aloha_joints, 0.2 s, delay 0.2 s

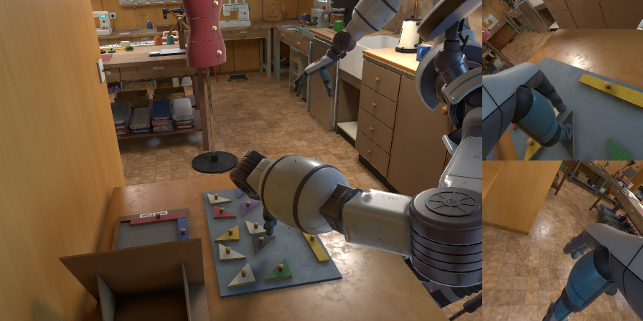R joints 30 142 -34 122 -24 5 154, 560 -546 224, 0 0 -100, 100 0 0, 119, tips 21 -14 152, 30 130 154, 6 130 155. L joints 114 73 -91 111 117 -62 -64, 602 294 88, 2 0 -100, 4 100 0, 12, tips 21 -35 153, 23 -81 155, 9 -54 92. Torso joints 353. Base. Camera 433 1197 738, 24 -87 -44, -97 -25 -4
[1.990, 1.267, -1.580, 1.943, 2.041, -1.083, -1.114, 0.10, 0.021, -0.035, 0.153, 0.023, -0.081, 0.155, 0.009, -0.054, 0.092, 0.526, 2.476, -0.594, 2.137, -0.413, 0.095, 2.694, 1.00, 0.021, -0.014, 0.152, 0.030, 0.130, 0.154, 0.006, 0.130, 0.155, 0.353, 0.000, 0.000, 0.000]

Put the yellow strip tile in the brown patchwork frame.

[1.983, 1.260, -1.600, 2.094, 2.079, -1.250, -1.359, 0.10, 0.022, -0.035, 0.153, 0.023, -0.081, 0.155, 0.008, -0.054, 0.092, 0.527, 2.478, -0.593, 2.137, -0.413, 0.095, 2.694, 1.00, 0.021, -0.014, 0.152, 0.030, 0.130, 0.154, 0.006, 0.130, 0.155, 0.352, 0.000, 0.000, 0.000]
